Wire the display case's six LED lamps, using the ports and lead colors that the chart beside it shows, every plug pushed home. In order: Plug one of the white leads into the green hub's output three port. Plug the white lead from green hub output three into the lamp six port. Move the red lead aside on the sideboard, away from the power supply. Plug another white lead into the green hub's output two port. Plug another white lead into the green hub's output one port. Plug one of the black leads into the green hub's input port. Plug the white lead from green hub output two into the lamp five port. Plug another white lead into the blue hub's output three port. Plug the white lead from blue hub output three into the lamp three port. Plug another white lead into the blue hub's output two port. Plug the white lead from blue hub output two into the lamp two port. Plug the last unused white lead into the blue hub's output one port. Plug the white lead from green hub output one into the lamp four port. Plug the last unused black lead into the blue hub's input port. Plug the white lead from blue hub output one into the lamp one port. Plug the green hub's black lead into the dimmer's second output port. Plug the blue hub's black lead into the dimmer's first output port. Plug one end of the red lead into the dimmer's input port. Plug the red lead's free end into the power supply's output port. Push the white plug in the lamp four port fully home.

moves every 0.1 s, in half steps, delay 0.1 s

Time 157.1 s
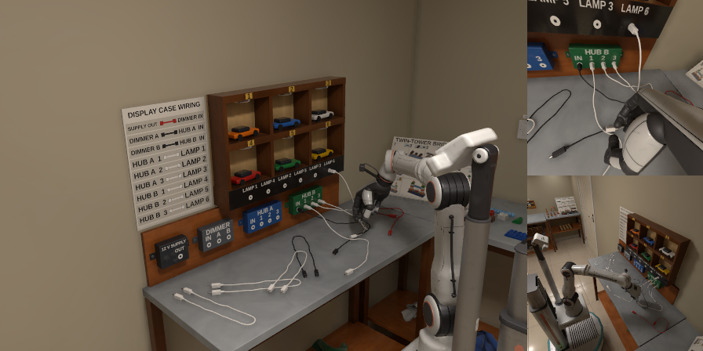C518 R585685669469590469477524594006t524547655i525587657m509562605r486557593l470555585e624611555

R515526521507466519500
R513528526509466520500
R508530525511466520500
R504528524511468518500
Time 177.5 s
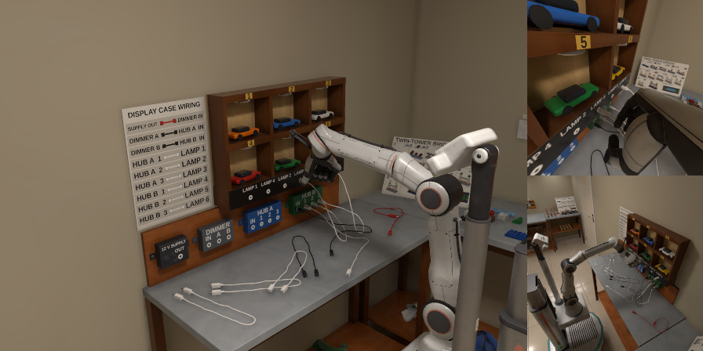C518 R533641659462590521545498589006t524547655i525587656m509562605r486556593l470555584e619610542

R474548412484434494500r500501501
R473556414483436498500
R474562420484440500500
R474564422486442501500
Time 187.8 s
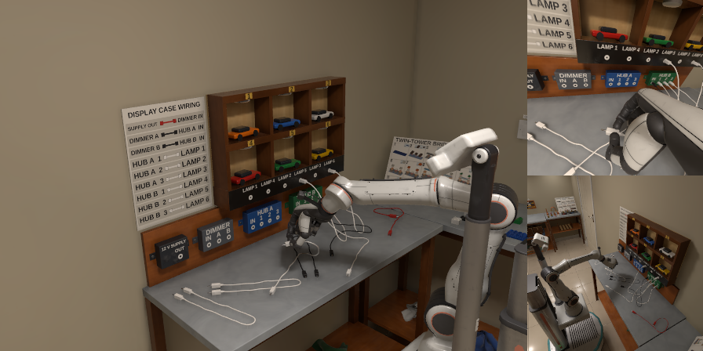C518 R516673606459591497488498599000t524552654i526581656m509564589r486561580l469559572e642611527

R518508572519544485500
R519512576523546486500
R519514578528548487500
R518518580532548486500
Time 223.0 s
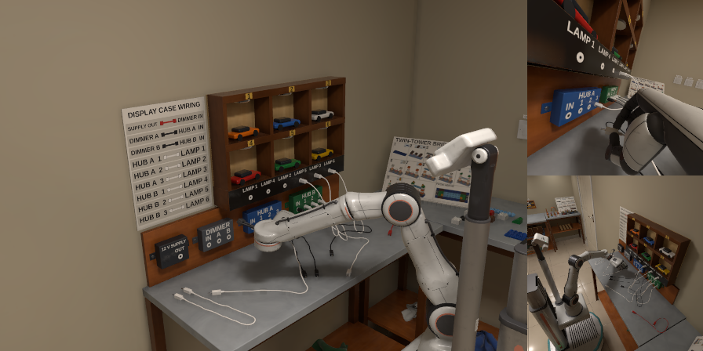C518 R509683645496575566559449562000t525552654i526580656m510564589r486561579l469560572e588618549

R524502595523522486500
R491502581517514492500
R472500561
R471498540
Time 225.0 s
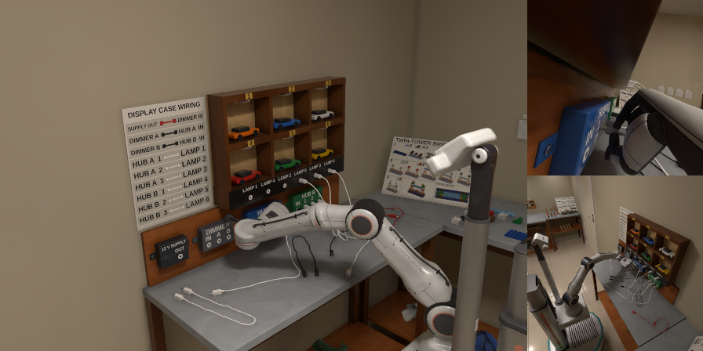C518 R502683669510567574564439547000t525552654i526581656m510564589r486562579l468560572e569634562

Rt502511495i502489494
Rt503513494i503487493
R501498504t503515493i503485492
R500500506
R498500509t503516493i503484491
R499502511
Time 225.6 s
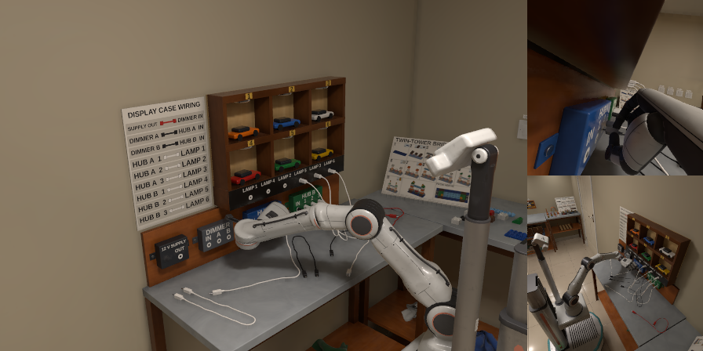C518 R502683670510567574564439547000t525552654i526581656m510564589r486562579l468560572e568635563

R497500511
R494502510
R492502510
hold
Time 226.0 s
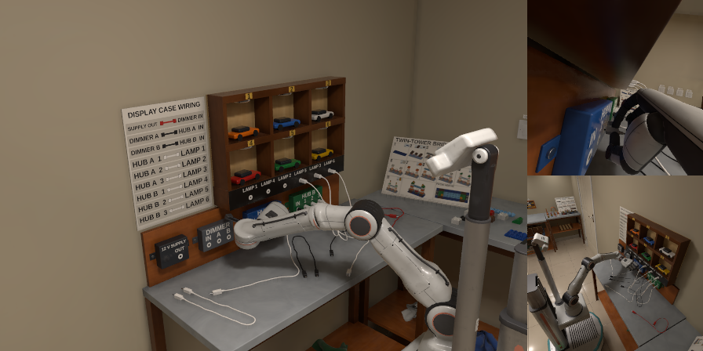C518 R502683671510567574564439546000t524553654i529581656m510564589r486562579l468560572e568636563

hold
hold
R499500504
R497500505
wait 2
R500500502t502508497i499491495
R502498501t499500500i500499500
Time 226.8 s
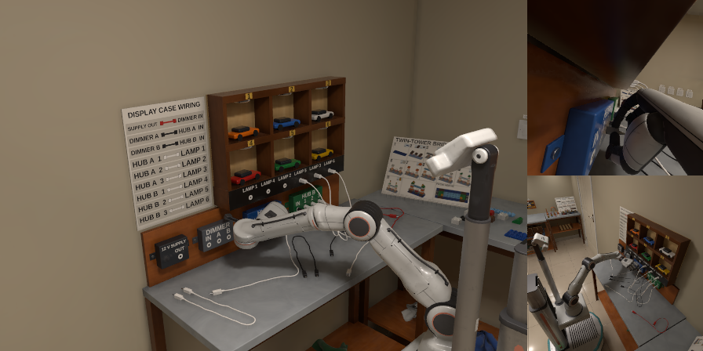C518 R501683671510567574564439546000t524553654i529581656m510564589r486562579l468560572e568636564

Rt500499500i500501500
Rt500498500i501502500
R502500500t501498500i501502500
Rt501498500i501503500
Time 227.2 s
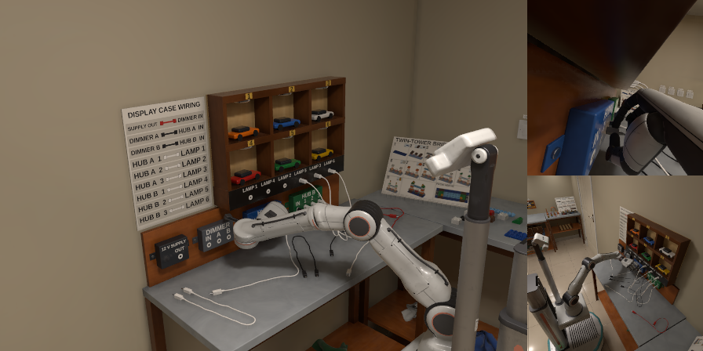C518 R501683672510567574564439547001t524550654i529583657m510564589r486562579l468560572e568636564

Rt500497500
Rt500499500i499502500m500500502r500499501l500499501
Rt500499500i497502500m500499508r500497506l501498505
Rt500499501i497501500r500498505l501497508
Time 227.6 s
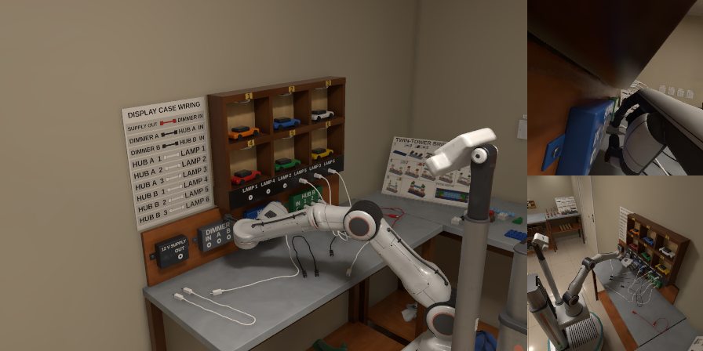C518 R501684672510567574564439547005t524548654i529586657m510563592r486560581l468559573e568636564

R505496497i497501500m499500509r500497509l501498505
R518492481m499500508r500499506l502497505
R531488457m499499507r500500505l501498504
R534482430496496501500i499500500m500499505r500500503
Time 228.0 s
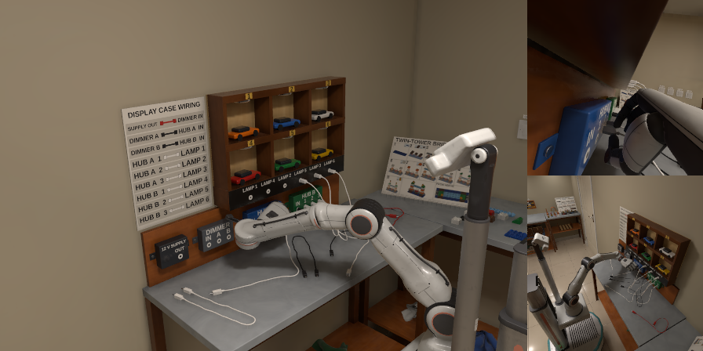C518 R504682667510567574564439547006t524547655i526587657m509562603r486558589l470555581e571632561

R527478409488488501500r500500503l500500503
R506482398478476501500r500500503
R484492395468468504500r500500502l501501502
R466502397464462505500r500499502
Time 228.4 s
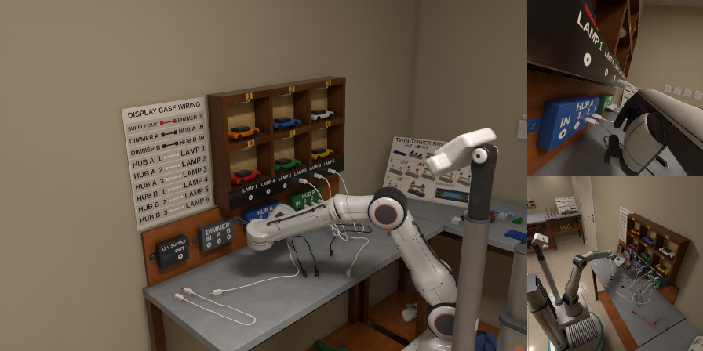C518 R505680645497576565555447565006t524547655i525587657m509561605r486558593l470555584e586619549

R453508400462458505500
R446512406462456505500
R442514407463452507500
R441518412466452511500
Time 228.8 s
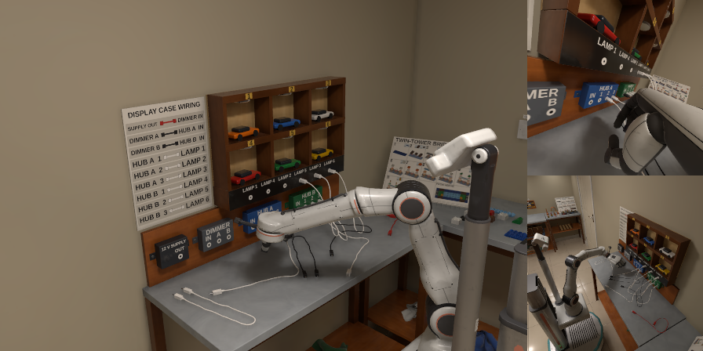C518 R492684623478589539531469590006t524547655i525587657m509561605r486557594l470556584e598614543

R437520413467452510500
R435522413470450512500
R436520417472450513500
R437520419477452514500
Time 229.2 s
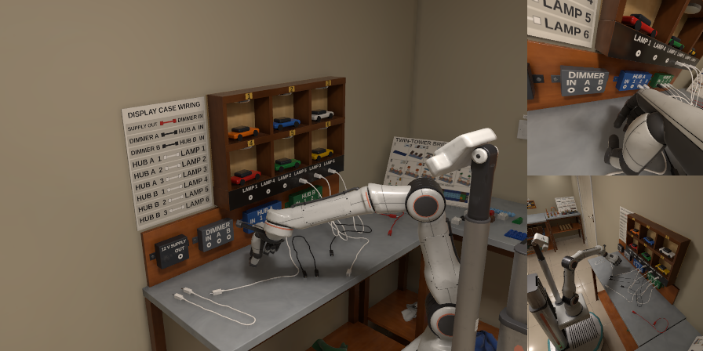C518 R477690602463593508498490599006t524547655i525587657m509561605r486557594l470556584e604612541

R440520422481456515500
R449518434485462516500
R458514447489470513500
R470510462490478511500
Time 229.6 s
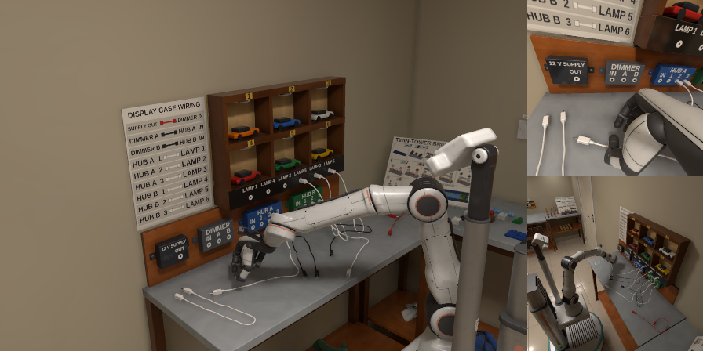C518 R465694586456589488471499596006t524547655i525587657m509561605r486557594l470556584e604612541

R479506474494484510500
R491502488
R499498496499496502500
hold
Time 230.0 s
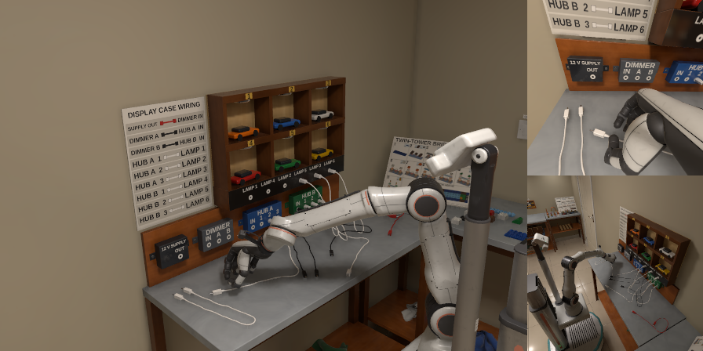C518 R462696582454587482464500593006t524547655i525587657m509561605r486557594l470556584e604612541

hold
R487510497
R473522490
R466528488498502500500
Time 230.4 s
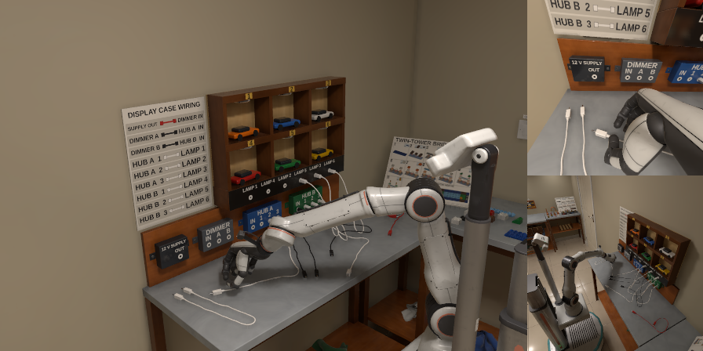C518 R459698581454587482463500593006t524547655i525587657m509561605r486557594l470556584e601613542

R468524487499502502500
R479522491
R488520495
R496512499
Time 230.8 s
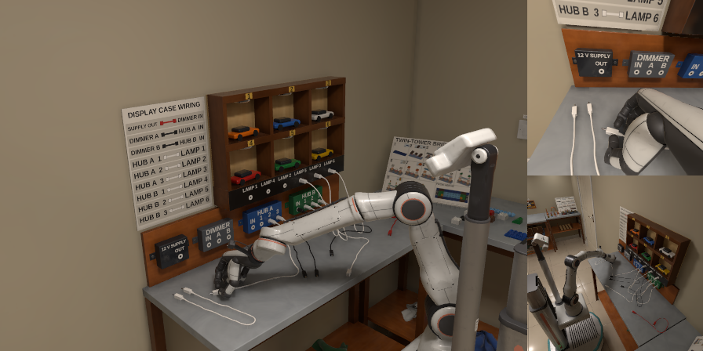C518 R453703579453586481464501593006t524547655i525587657m509561605r486557594l470556584e595615542

R500508500
hold
hold
Rt500502500i500497500
Rt500504500i500495500
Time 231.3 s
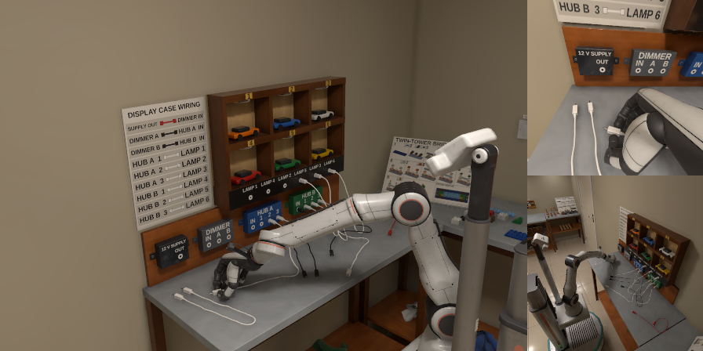C518 R453704579453586481464501593005t524547655i525587657m509561605r486557594l470556584e594615543

hold
Rt500504500i501495500
Rt500503500i501495500
Rt500500499i500498499r500500499
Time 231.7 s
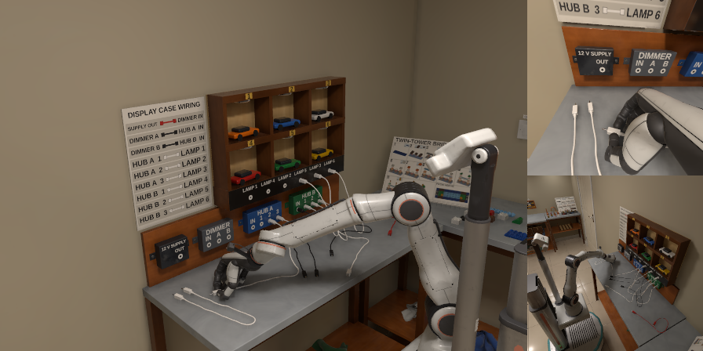C518 R453704579453586481464501593000t525551655i526582657m509562605r486557594l470556584e594615543

Rt501505497i501495497m500500496r500500496l500500497
Rt501509495i502491494l501500496
R504498501m500500495r500500496
Rt500507498i500493497m500500495r500500496l501501496
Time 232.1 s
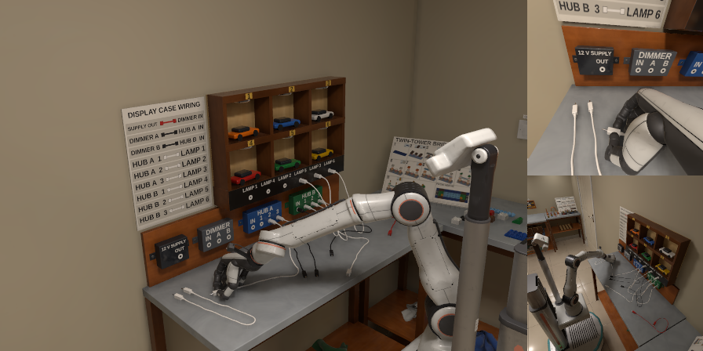C518 R453705579453586481464501593000t525552653i527581656m509562601r486557590l470556581e594615543

Rt500503499i500496499r500500496
Rm500500496r500500496l501501497
R502498500m500500496r500501496l500501497
R502494500t501505499i501495498m500500496r499501496l500501497
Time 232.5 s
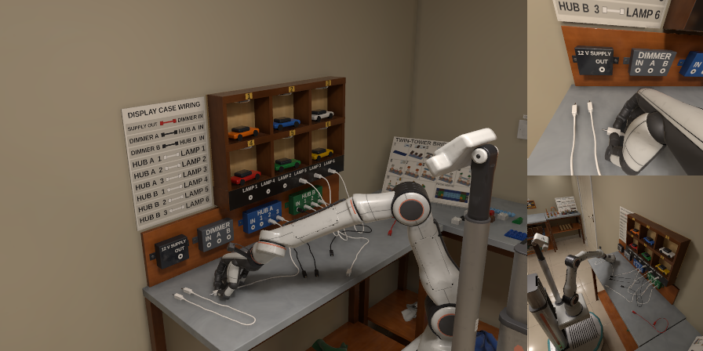C518 R453705579453586481464501593000t525551654i526581656m509562596r487557585l470557577e594615543

R502472500t501506498i501494497m500500496r499501496l500501497
R507444504500502500500m500501496r499501497l500501497
R531426523500512498500t501508497i501492496
R558424543497522497500m500502498r500502498l500501498
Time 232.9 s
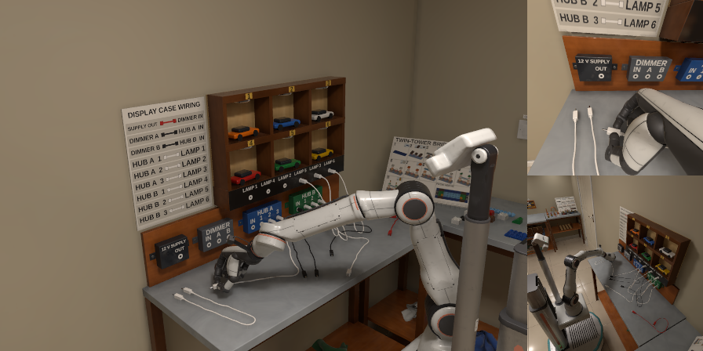C518 R456695581453587483468501595000t525552654i526581656m509563591r486558581l469558573e598613542

R575426560495530497500t501510496i502490495
R582434566495534497500t501511495i502488494m500501499r500502499
R587442569497536497500t502513494i503487493r499502499
R590446571499536496500t502515493i503485492
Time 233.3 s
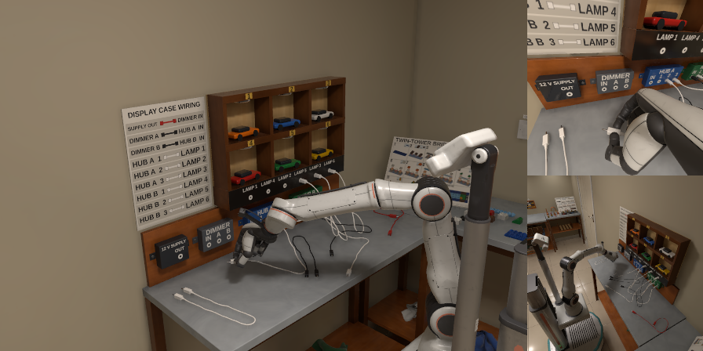C518 R473680595450586492492505600000t525552654i526581656m509564589r486560580l469559572e610611540

R590450572501538496500t502516492i503484491
R590452572501538496500
R590452572501540498500
R593450574501542498500
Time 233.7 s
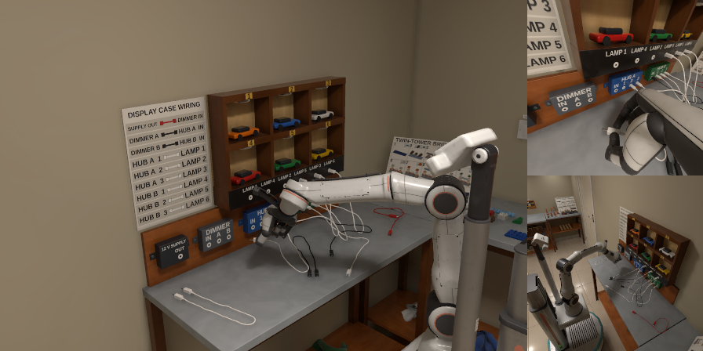C518 R492670612451587506520505598000t525552654i526581656m509564589r485561580l469559572e618610539

R591452574504542499500
R587454575504540499500
R587456577504542499500
R586456580506544499500
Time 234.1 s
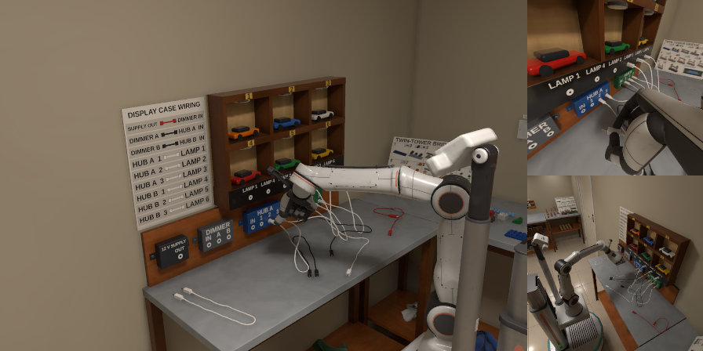C518 R511659629454586521548504588000t525552654i526581656m509564589r485561580l469559572e621609538

R581456585508544500500
R570458590508542500500
R551462597506540500500
R526468599506534500500
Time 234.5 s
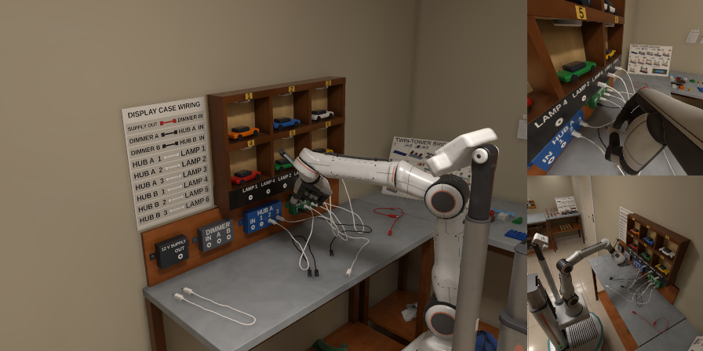C518 R526649652462584539574502567000t525552654i526581656m509564589r485561580l469559572e615610543

R498480591504524499500
R475492572504512499500
R467498549504504499500
R471500532
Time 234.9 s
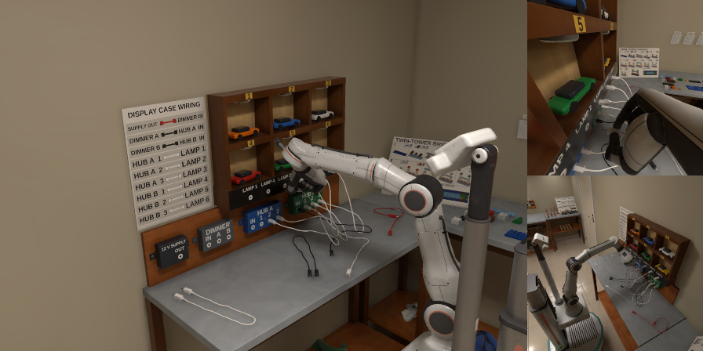C518 R522647665466584542579501561000t525552654i526581656m509564589r485561580l469559572e602614553

R485498516
R497498505
Rt502514493i503486492
Rt502510496i502490495m500500499r500501499l500501499
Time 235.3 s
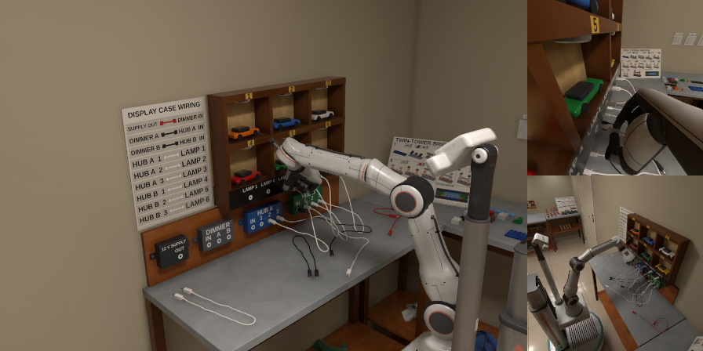C518 R520647667466584543579501561000t525552654i526581656m509564589r485561580l469559572e600615555

Rt501507497i501493496
hold
R501498498l501500501
hold
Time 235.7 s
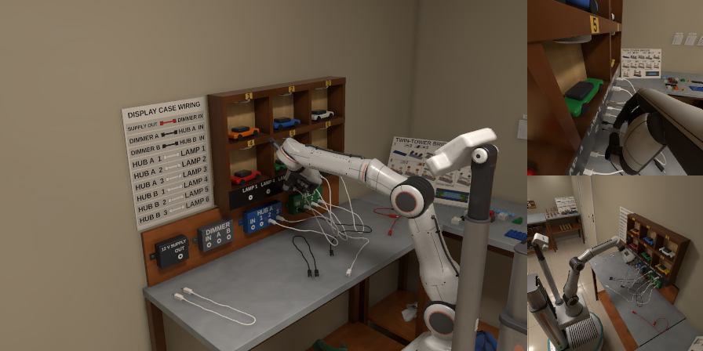C518 R520647667466584543579500561000t525552654i526581656m509564588r486561579l468560571e600615555

hold
hold
hold
hold
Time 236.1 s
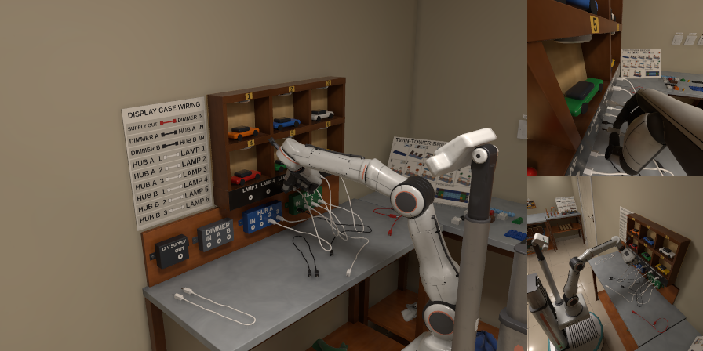C518 R520648667466584543579500561000t525552654i526581656m509564588r486561579l469560572e600615555

hold
hold
hold
hold
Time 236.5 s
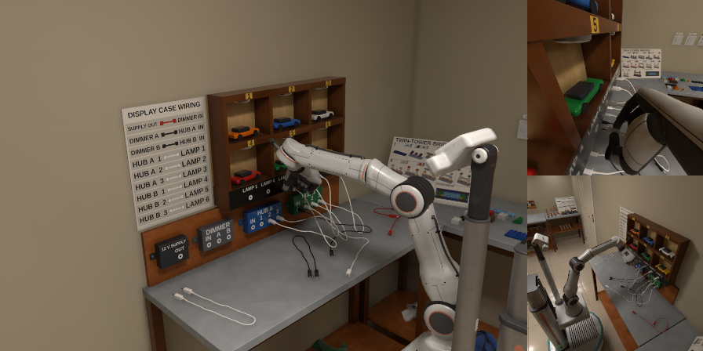C518 R520648667466584543579500561000t525552654i526581656m509564588r486561579l469560572e600615555

hold
hold
hold
hold
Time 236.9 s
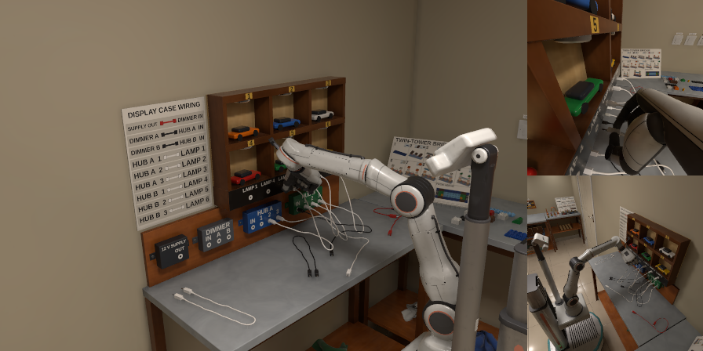C518 R520648667466584543579500561000t525552654i526581656m509564588r486561579l469560572e600615555

hold
hold
R499498502
R496498507
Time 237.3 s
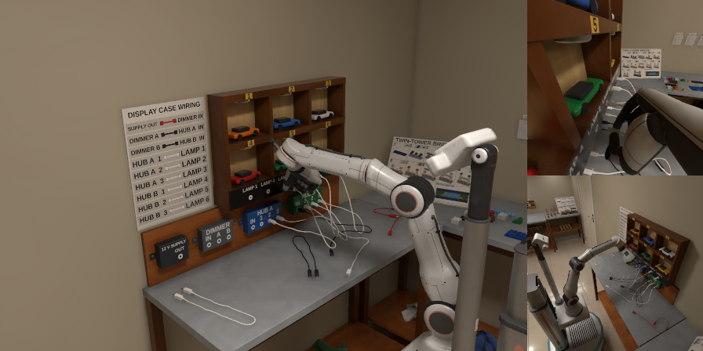C518 R520647667466583543579501561000t525552654i526581656m509564588r486561579l469560572e599615555

R496500507
R497500505
R497498505500498500500
R497496505
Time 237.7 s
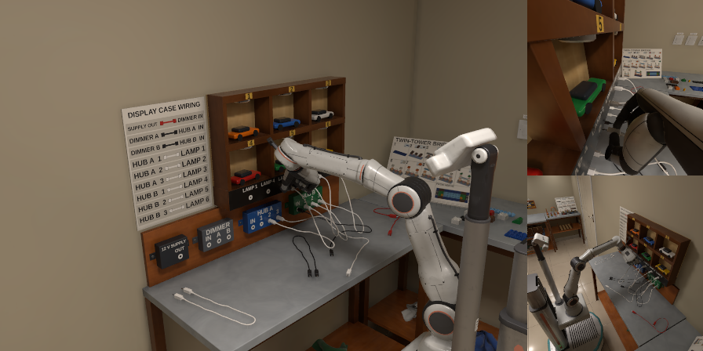C518 R518648669466584543579500561000t525552654i526581656m509564588r486561579l469560572e598616557

R497498505
R497498505
hold
hold
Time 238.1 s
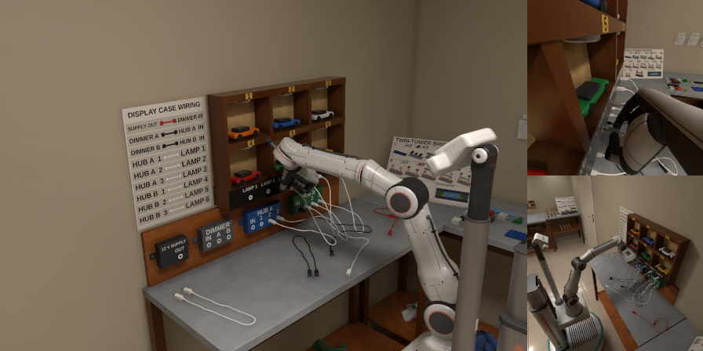C518 R517648670466584543579500562000t525552654i526581656m509564588r486561579l469560572e597617558

R502498500
hold
hold
R500498502
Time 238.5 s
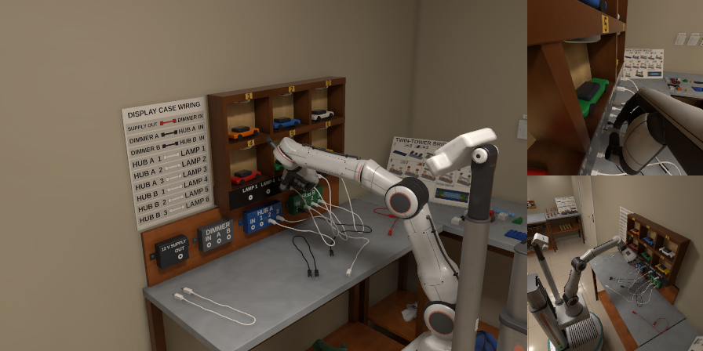C518 R517648670466584543579500562000t525552654i526581656m509564588r486561579l469560572e597617558

R497496503
R497496505i502491496m500500501
R495498505t502509496i502490495
R495498505t502511495i502488494
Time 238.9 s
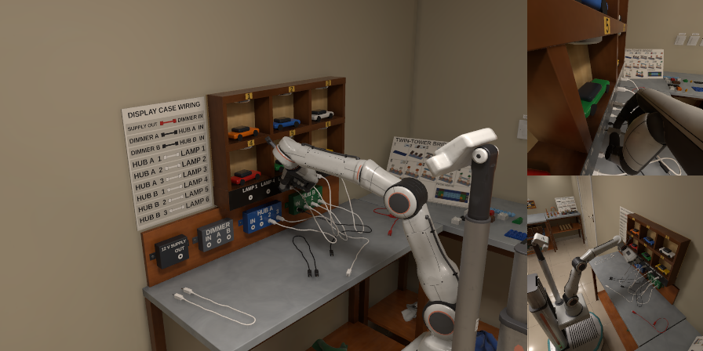C518 R516647671466584543579500562000t525552654i526581656m509564589r486561579l469560572e596617558

R495498505t502513495i502487493
R495498505t502514494i503485492
R493498506t503516493i503483491
R495500505500500500500
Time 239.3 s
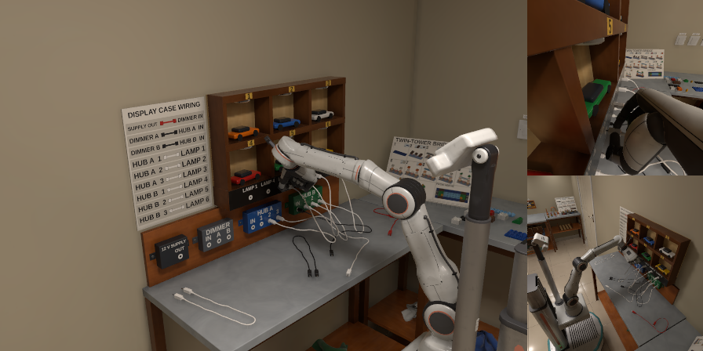C518 R516647671466584543579501561000t523553654i526581656m509564589r486561579l469560572e595618559

hold
hold
hold
hold
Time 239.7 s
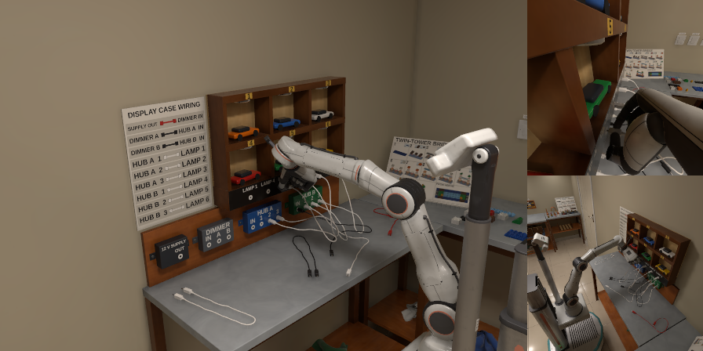C518 R516647671466583543579501561000t523553654i526581657m509564589r486561579l469560572e595618559

R495502505
R494504510
R492504510
R490502511
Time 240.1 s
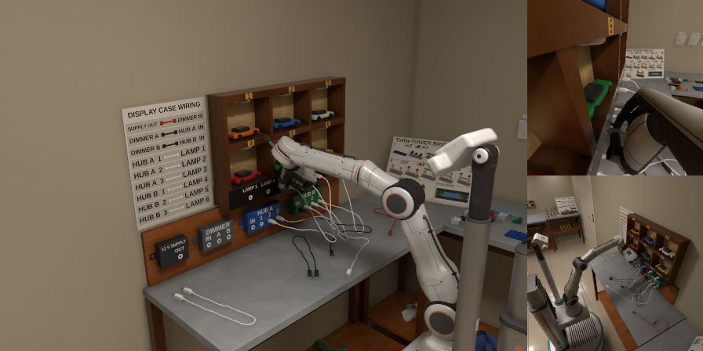C518 R515647672466583543579501561000t523553654i526581657m509564589r486561579l469560572e594618560

R490502511
R492502508
hold
hold
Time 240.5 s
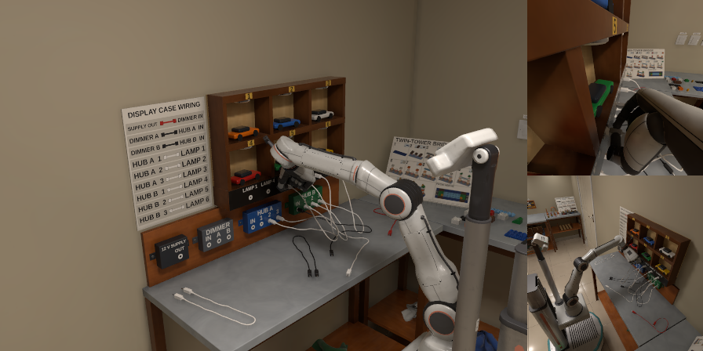C518 R515647673466583543579501561000t522553653i526581657m509564589r486561579l469560572e593619561

hold
hold
R499502502t504513494i503485492
R502502500t502505498i501494497
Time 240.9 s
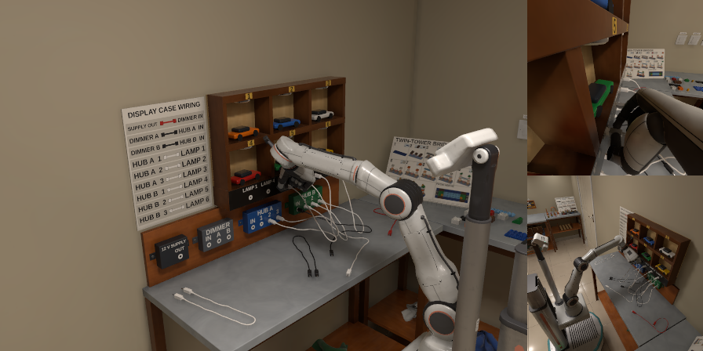C518 R515647673466583543579501561000t522553654i526581657m509564589r486561579l469560572e593619560

R502502500t500499500i500501500l500500501
Rl500500501
Rt500498500i500502500l501500500
Rt500498500i500502500l501500500
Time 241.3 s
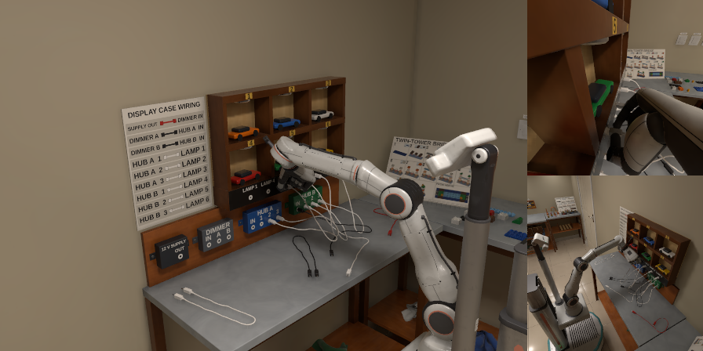C518 R515647673466584543579500562001t522551654i526583657m509564589r486561579l468560572e593618560

Rt500497500i500503500
Rt500497500i499503500
Rm500499505r500498503l501498503
Rt502499501m500499508r500498505l500498503
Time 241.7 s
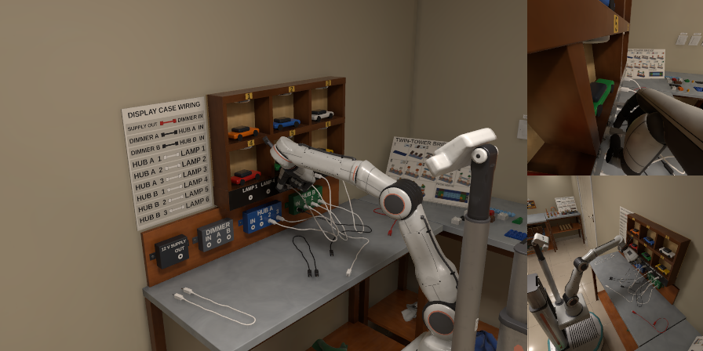C518 R515648673466584543579500561006t522548653i525586657m509564590r486561580l469560573e593619560

R505496497t502499501m500499508r500497510l501497507
R517484484m500500509r500498508l501499504
R531468466m500499507r500500505l502497505
R540458438502498500500t501500500m500498505r500500503l501498504
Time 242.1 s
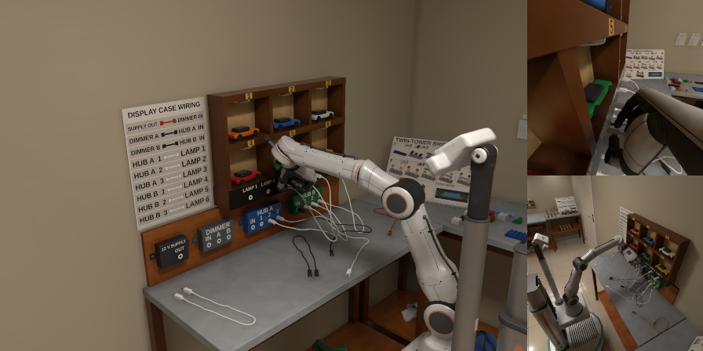C518 R518644669466583543579500562006t524547654i525587657m509562601r486558589l469557579e597616557

R541466418501494498500m500500503r500500503l501499505
R539486400501490496500m500500503r500500503l500500503
R535508392501488496500r500499502l500500502
R525538395499488496500r500499502
